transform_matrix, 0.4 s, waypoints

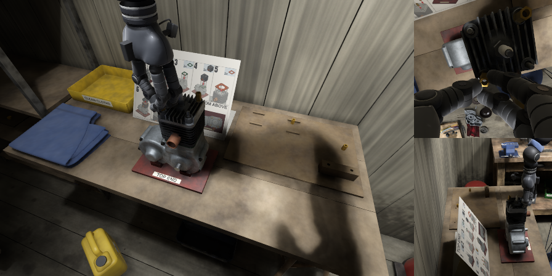R 496 216 304, 0 1 -100, -45 -89 -1, 0, tips 0 -12 175, 15 14 178, -15 2 174. Base. Camera 133 16 606, 66 14 -74, 21 -98 0
matrix: 0.893 -0.451 -0.003 0.496 -0.450 -0.893 0.011 0.216 -0.008 -0.009 -1.000 0.304; gripper: 0.000; thumb: 0.000 -0.012 0.175; index: 0.015 0.014 0.178; middle: -0.015 0.002 0.174
base: 0.000 0.000 0.000

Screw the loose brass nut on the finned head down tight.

matrix: 0.262 -0.965 -0.002 0.502 -0.965 -0.262 0.007 0.218 -0.007 0.000 -1.000 0.304; thumb: 0.000 0.001 0.169; index: 0.015 0.001 0.173; middle: -0.015 0.000 0.173
